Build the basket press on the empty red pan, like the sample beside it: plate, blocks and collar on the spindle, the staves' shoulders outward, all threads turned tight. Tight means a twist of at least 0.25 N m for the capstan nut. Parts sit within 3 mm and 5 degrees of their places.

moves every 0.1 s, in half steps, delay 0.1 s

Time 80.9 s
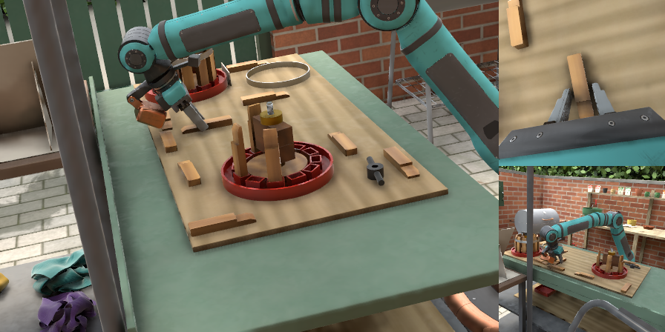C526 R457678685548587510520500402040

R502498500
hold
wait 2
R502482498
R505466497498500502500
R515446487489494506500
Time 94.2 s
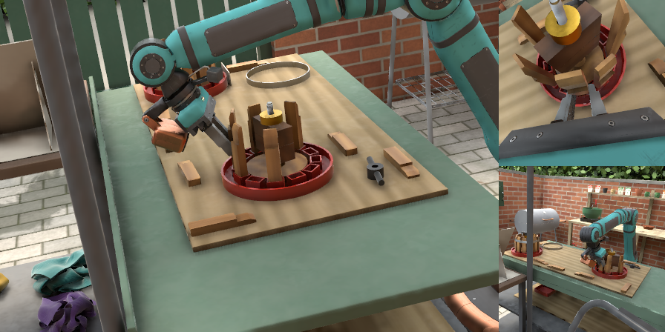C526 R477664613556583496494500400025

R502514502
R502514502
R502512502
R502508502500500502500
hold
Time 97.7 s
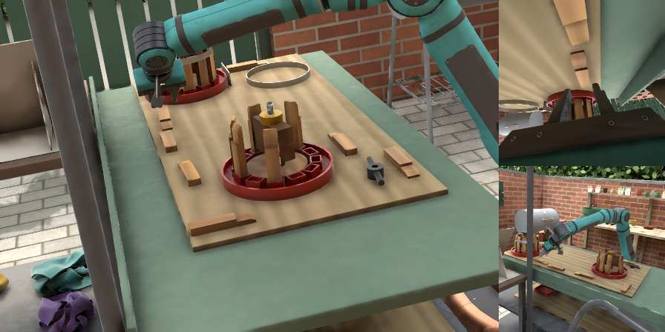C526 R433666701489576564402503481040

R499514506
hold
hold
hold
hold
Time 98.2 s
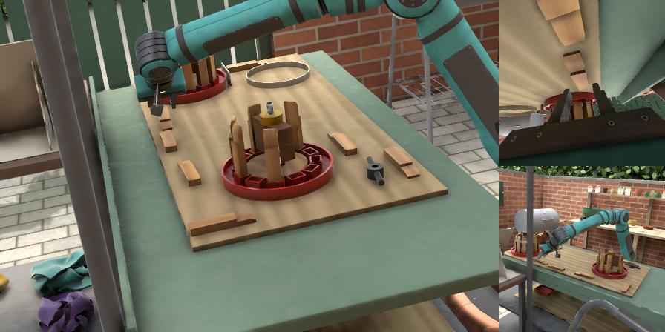C526 R432670703488574566402500482040

hold
hold
R502498498
R503498496
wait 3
R500508498
R500518498500502500500
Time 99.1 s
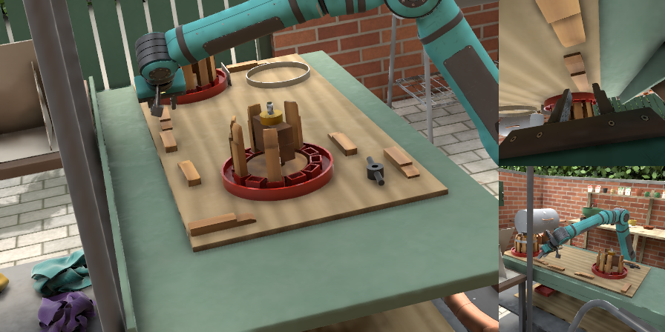C526 R433670703488574566402500482040

R500528498
R500532498
R502528500
R502522500
hold
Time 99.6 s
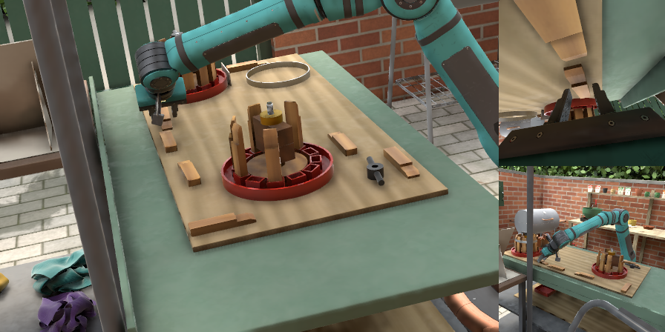C526 R432676702488574566402500482040

hold
hold
R502500498500500500460
hold
hold
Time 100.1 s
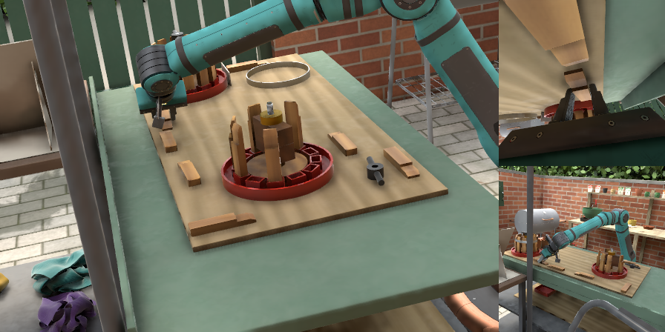C526 R432677703488574566402500483025

hold
hold
R502498500
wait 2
R502482500
R505466497498500500500
R522446482488504500500
R544434461474506499500
R577438430453510500500
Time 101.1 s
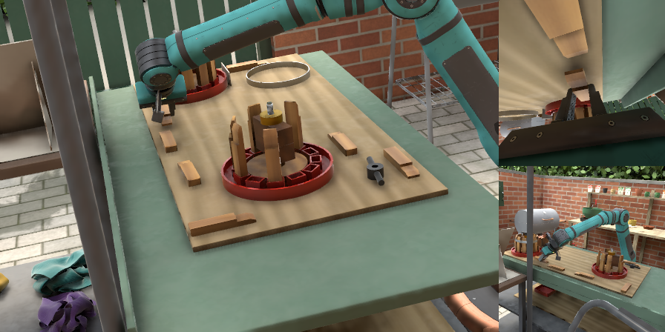C526 R434673701489576564401500483025

R605448404435514499500
R625462385422516496500
R631464376414514495500
R634466371410512495500
R635462368408510495500
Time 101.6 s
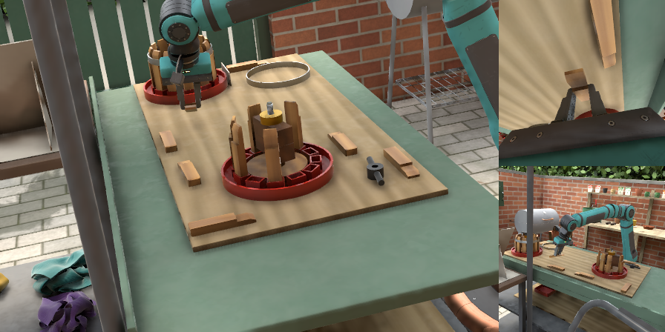C526 R454664683494596527400496493025

R634460368408510494500
R634456370408510494500
R631454371408508496500
R631452373408508497500
R629452375408508499500
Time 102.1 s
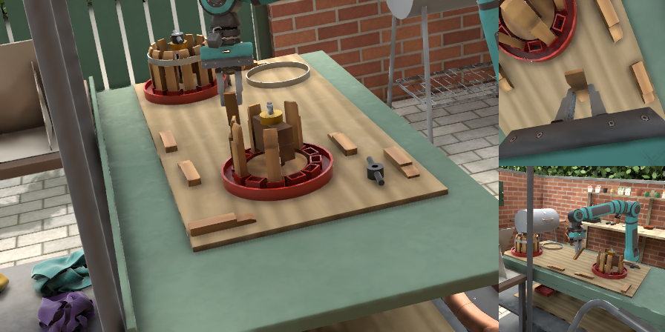C526 R479657658497595469400497502025

R621456377412506500500
R594476389428504501500
R564500403450504500500
R532516426472502499500
R515522449
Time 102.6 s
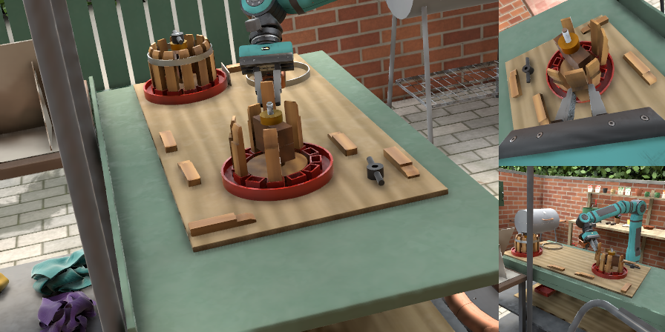C526 R498652636495570428400499506025

R506516472
hold
hold
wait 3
R502502500
R502504500
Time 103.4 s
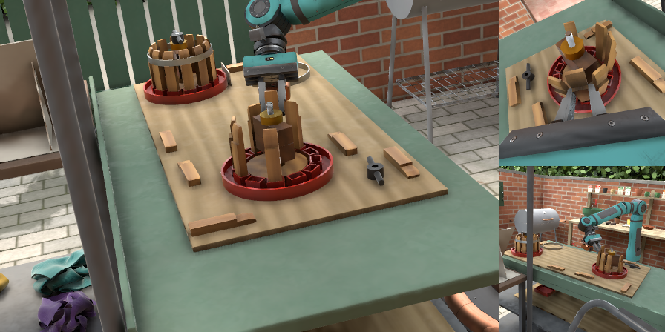C526 R499655632495567426400500506025

R502510500
R502512500
R502514500
R502514500
R502514500
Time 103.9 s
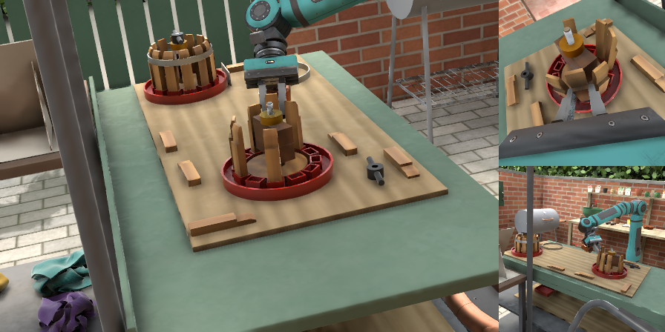C526 R499657632495567426400500506025

R502514500
R502514500
R502512500
R502508500
hold
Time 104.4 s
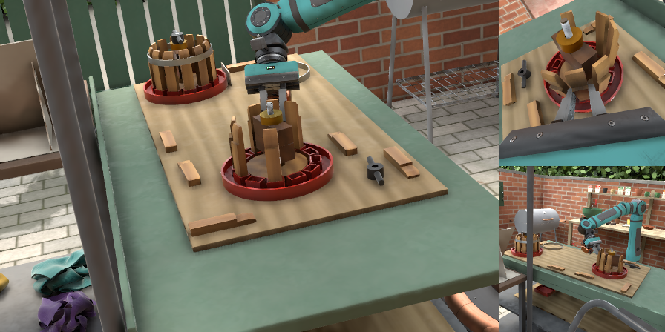C526 R499660632495567426400500506025

hold
hold
R502498500500500500510
R502498500500500500506
hold
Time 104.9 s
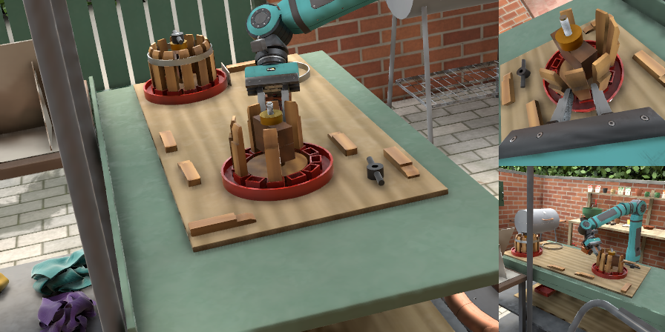C526 R499661632495567426400500506035

hold
R502496502
R503488510
R507478522502500500500
R524474535506496502500
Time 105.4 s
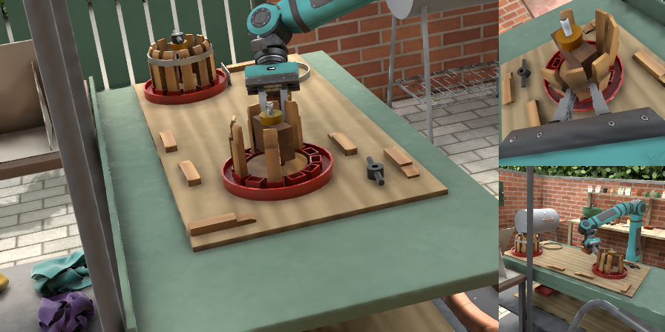C526 R499660632495567426400500506031

R551480541514490501500
R590502536524480503500
R621524526534472502509
R640540519540466503500
R642546514540464503500
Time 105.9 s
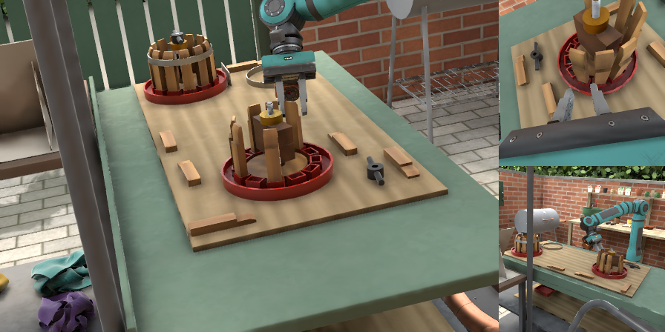C526 R512660639501576435400498496039

R622546511536466502500
R594544508528474501500
R558538505518482499500
R532532504
hold
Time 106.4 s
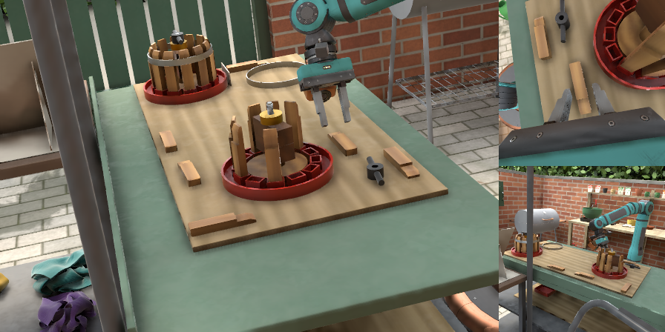C526 R531668641510587452402500478040

hold
hold
hold
hold
R500510498
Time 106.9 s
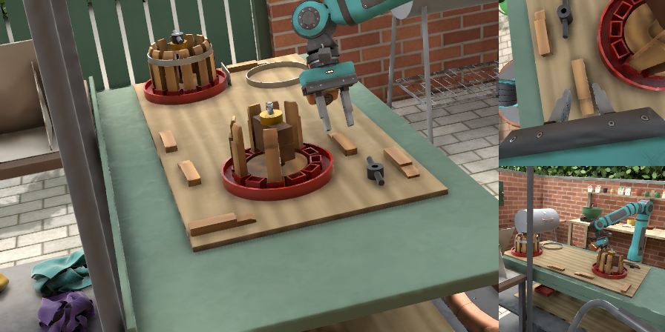C526 R532670641512587453403500477040

R500520498500500502500
R500530500
R502532500
R502530500
R502524500
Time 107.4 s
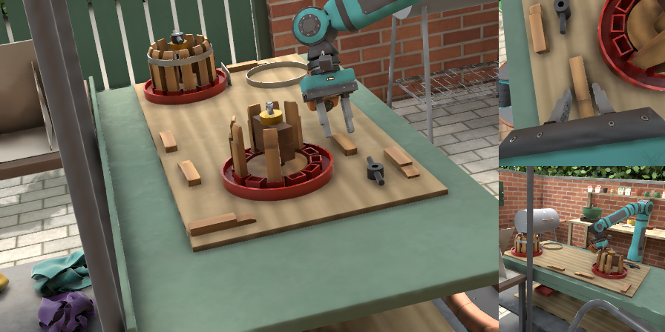C526 R532675641511587453403500477040

hold
hold
hold
R502500499500500500460
hold
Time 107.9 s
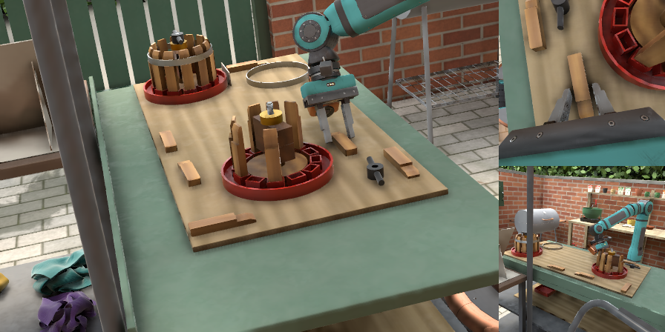C526 R532677641511587453403500477039

hold
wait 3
R502482500
R500464498502498500500
R499436487516492504500
R498420475531484507500
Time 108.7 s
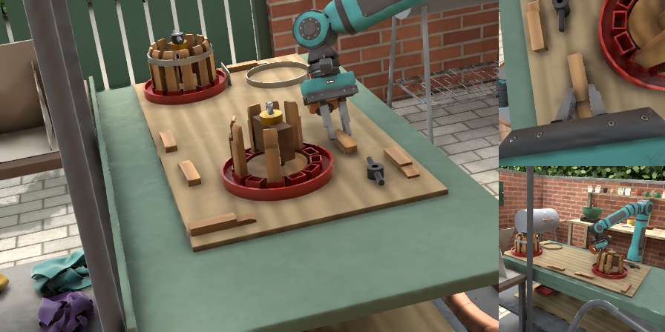C526 R532675641511588453403500477025

R493418461548476514500
R491426450561470519500
R487438441568468523500
R484446437570468529500
R481452434571468533500
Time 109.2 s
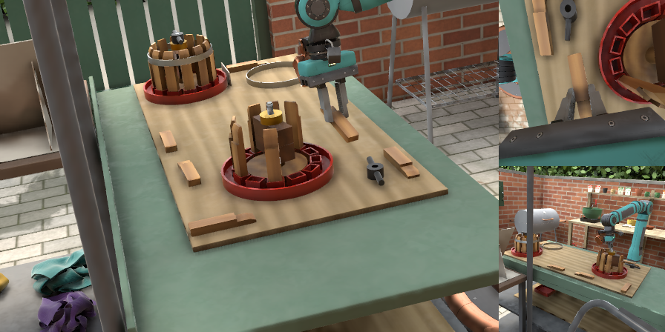C526 R530662633507599488408502461025

R480456432569466538500
R478458428568466543500
R475458422567464549500
R473458418565462554500
R472458410562460559500
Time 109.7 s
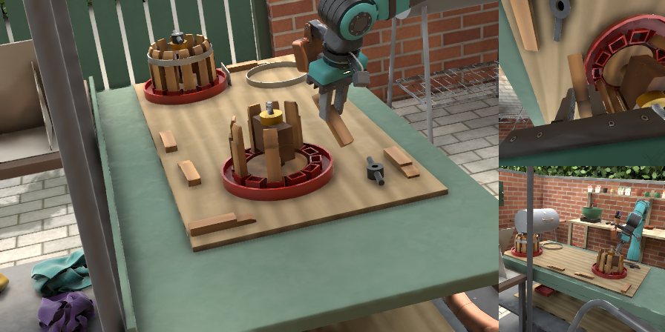C526 R526654619479592532419502442025

R470464407559456562500
R470472405555454562500
R468490415548458557500
R459514442537466545500
R456530472523476530500
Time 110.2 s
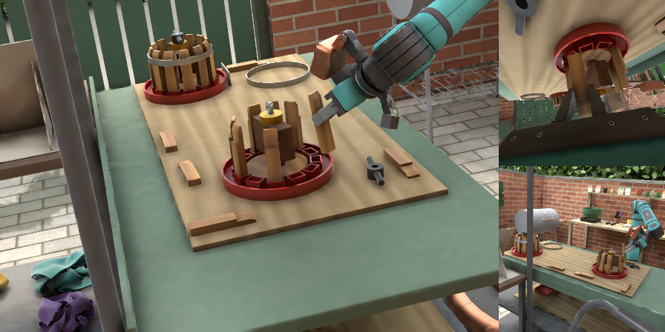C526 R520649602437559550438500422025

R461534495
R473524507506492508500
R487514509
hold
hold
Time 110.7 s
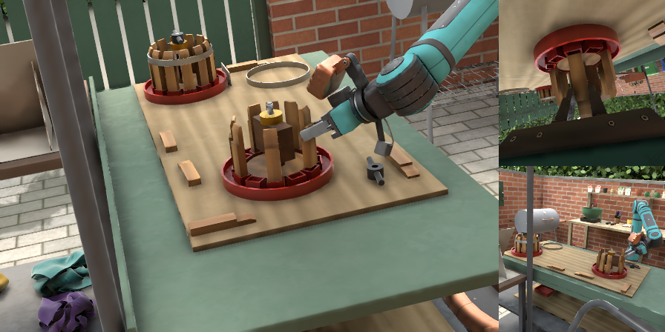C526 R514654601427548548445500417025

R501498502
hold
hold
hold
hold
R502498503
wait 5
R501500502
R501506502
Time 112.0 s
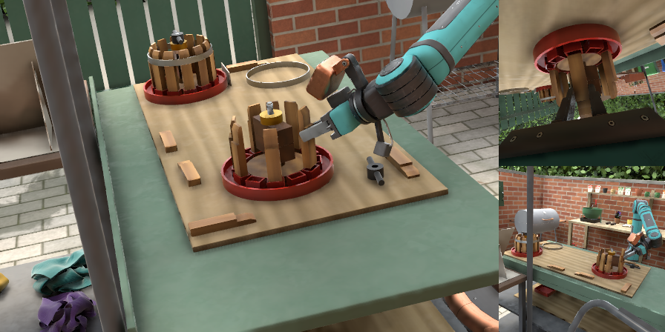C526 R513654601427548548445500417025

R501510502
R503512501
R504514502
R504514502
R501514502
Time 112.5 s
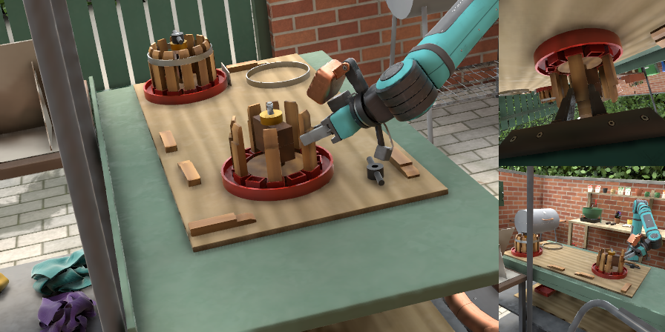C526 R514657601427548548445500417025

R501514502
R501514502
hold
hold
hold
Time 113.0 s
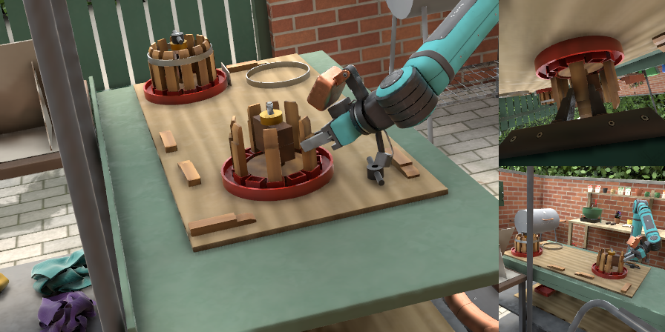C526 R513660601427548548445500417025

hold
R501500502500500500510
R501498502500500500506
hold
R503498501
R504496499
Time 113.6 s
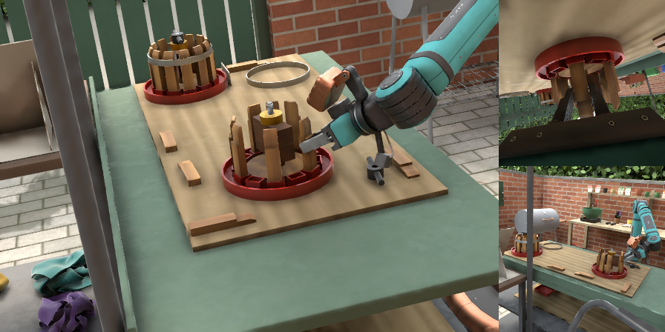C526 R513660601427549548445500417031

R514490493
R524482479499498498500
R531478449498486494500
R524482412497472488509
R500496374496452479500
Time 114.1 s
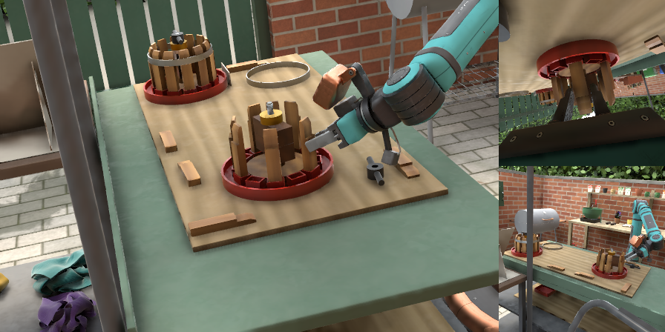C526 R516658597426550546447501415031

R469512349495436473500
R433524343494426471500
R403528356494422474500
R374528389493428483500
R352524424492434491500
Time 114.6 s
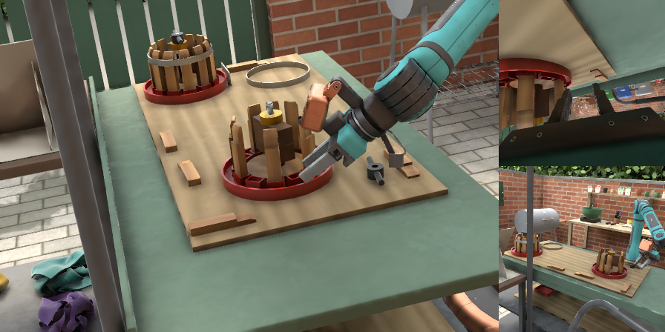C526 R507661570424564513487504401040

R338520464492446501500
R336516492492456506500
R355516511493468510500
R383518519494478511500
R424522517496486510500
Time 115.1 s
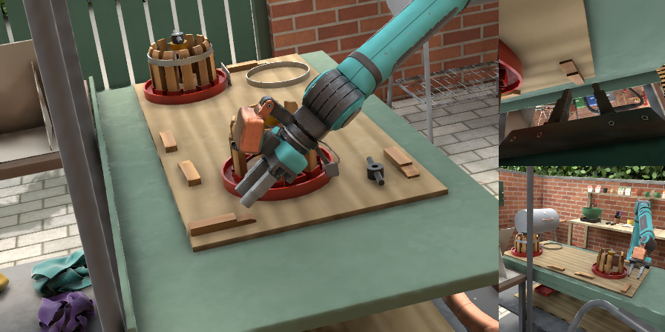C526 R478666563425564486519500402040

R459524512
R484518507
hold
hold
hold
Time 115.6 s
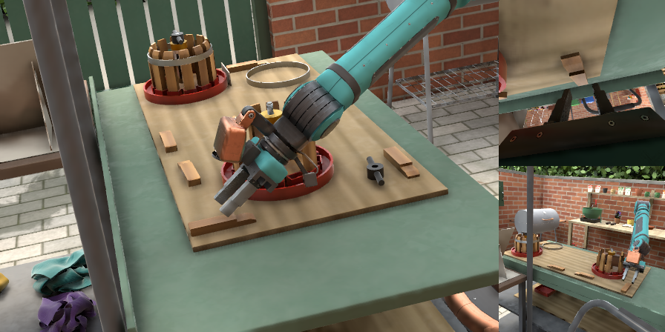C526 R471670565423562482523500403040

hold
hold
hold
R501508502
R501518502
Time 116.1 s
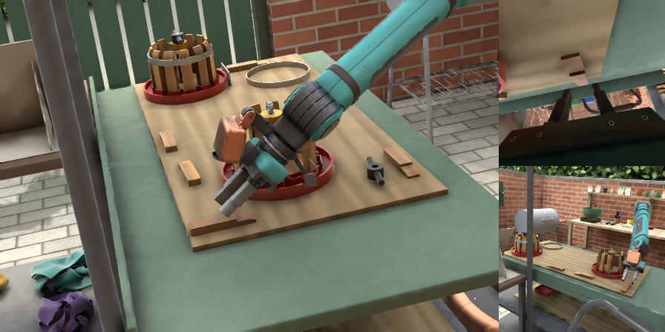C526 R471670565423562482523500403040

R501528502
R501530502
R501526502
R501522502
hold
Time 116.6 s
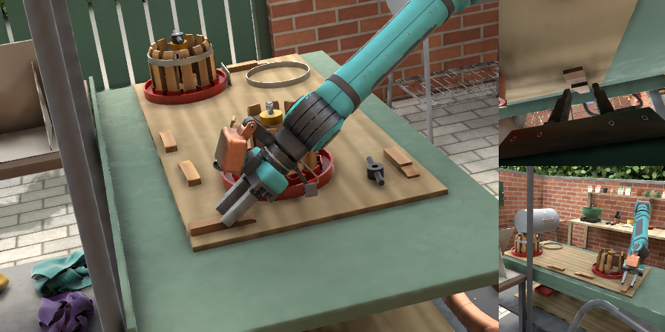C526 R471675565423562482523500403040

R502506500
hold
R502498500500500500460
hold
hold
